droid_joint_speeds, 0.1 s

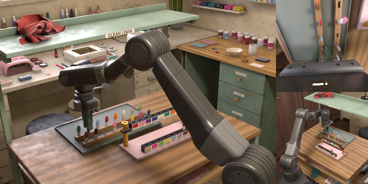R joints -35 54 51 0 74 108, 633 325 56, -1 0 -100, -96 -29 1, 19. Torso joints 406. Base. Camera -573 523 706, 87 -29 -39, -33 -94 -3

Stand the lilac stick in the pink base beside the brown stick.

[0.00, 0.02, 0.01, 0.00, -0.04, 0.00, 0.82, 0.000, 0.000, 0.000, 0.00]
